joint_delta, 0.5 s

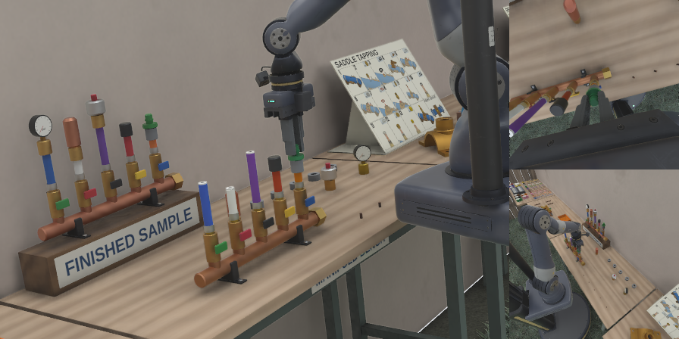R joints -46 23 102 0 55 32, 318 269 191, 0 0 -100, 25 -97 0, 17. Torso joints 507. Base. Camera -971 1297 562, 79 -57 -24, -60 -79 -13

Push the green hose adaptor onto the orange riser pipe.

R500524513500466500483 T498 B500500500
